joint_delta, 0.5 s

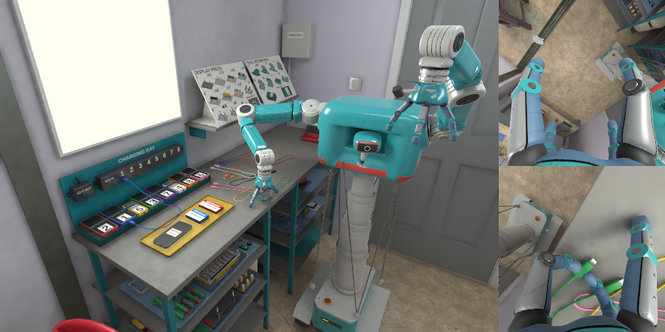R joints 51 78 -75 121 -108 67 -20, 352 -355 1, 3 -1 -100, -21 -98 0, 7, tips 0 -10 110, 87 0 116, 0 11 110, -93 0 111. L joints 127 35 -104 29 -52 114 -70, 538 219 486, 0 -1 -100, 0 -100 1, 126, tips 0 73 123, 73 0 123, 0 -73 123, -73 0 123. Torso joints 510. Base. Camera 1393 266 741, -75 -50 -42, -55 83 -2

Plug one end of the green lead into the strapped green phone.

R508516515521499515560493t500511492i495500503m500483487r508500506 L500501500502500500501500m500500500 B500500500
